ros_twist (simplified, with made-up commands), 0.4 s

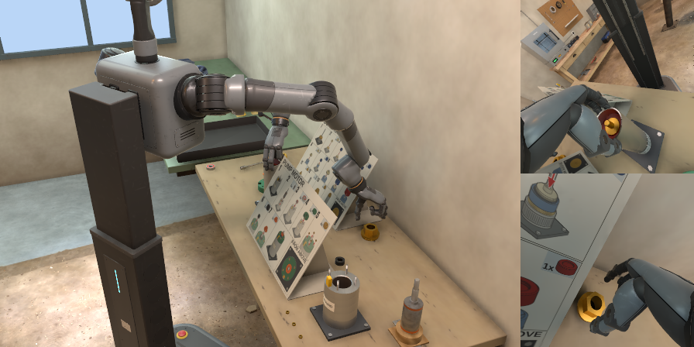R 552 -484 864, -1 0 -100, 60 -80 0, 50, tips 17 1 124, 28 91 125, 6 44 75, -13 40 66. L 495 -93 979, 0 -1 -100, 92 38 0, 57, tips 17 -10 124, 27 -84 125, 6 -84 124, -14 -43 56. Base. Camera -847 -1141 1857, 68 56 -48, 63 -78 -2

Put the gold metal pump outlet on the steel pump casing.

right_twist: {linear: {x: 0.000, y: 0.000, z: 0.000}, angular: {x: 0.00, y: 0.00, z: 0.00}}
right_gripper: {position: 0.049}
right_thumb: {thumb_x: 0.000, thumb_y: 0.000, thumb_z: 0.000}
right_index: {index_x: 0.000, index_y: 0.000, index_z: 0.000}
right_middle: {middle_x: 0.000, middle_y: 0.000, middle_z: 0.000}
right_ring: {ring_x: 0.000, ring_y: 0.000, ring_z: 0.000}
left_twist: {linear: {x: 0.002, y: -0.001, z: -0.001}, angular: {x: 0.00, y: 0.00, z: 0.63}}
left_gripper: {position: 0.063}
left_thumb: {thumb_x: 0.001, thumb_y: 0.032, thumb_z: 0.002}
left_index: {index_x: 0.000, index_y: -0.018, index_z: 0.001}
left_middle: {middle_x: 0.000, middle_y: -0.021, middle_z: 0.003}
left_ring: {ring_x: 0.000, ring_y: 0.000, ring_z: 0.000}
cmd_vel: {linear: {x: 0.000, y: 0.000}, angular: {z: 0.000}}
